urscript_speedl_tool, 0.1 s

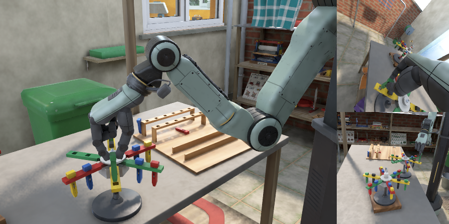R -139 339 652, -3 100 2, -99 -2 -17, 1, tips 21 42 149, 23 70 150, 8 54 76, -13 52 67. Base. Camera 582, -1 34 94, 100 2 0

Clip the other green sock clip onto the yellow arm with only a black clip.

speedl(in_tool([-0.002, -0.003, 0.047, 0.00, 0.00, 0.00]), a=5)
rq_move(255)
set_thumb([0.000, 0.000, 0.000])
set_index([0.000, 0.000, 0.000])
set_middle([0.000, 0.000, 0.000])
set_ring([0.000, 0.000, 0.000])
set_base([0.000, 0.000, 0.00])
